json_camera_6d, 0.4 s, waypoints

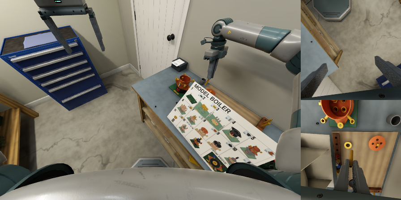R 386 -152 646, 14 78 61, 88 -38 28, 10. L -278 -222 433, 0 59 80, -99 13 -10, 128. Base. Camera 659, 0 -59 -81
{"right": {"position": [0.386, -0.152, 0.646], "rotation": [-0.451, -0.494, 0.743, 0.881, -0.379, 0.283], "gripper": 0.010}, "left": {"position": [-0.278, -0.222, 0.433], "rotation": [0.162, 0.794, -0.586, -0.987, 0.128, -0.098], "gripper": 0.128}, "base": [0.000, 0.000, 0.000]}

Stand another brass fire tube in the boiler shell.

{"right": {"position": [0.284, -0.197, 0.677], "rotation": [-0.192, -0.568, 0.801, 0.979, -0.164, 0.119], "gripper": 0.007}, "left": {"position": [-0.279, -0.222, 0.433], "rotation": [0.162, 0.794, -0.586, -0.987, 0.129, -0.098], "gripper": 0.128}, "base": [0.000, 0.000, 0.000]}
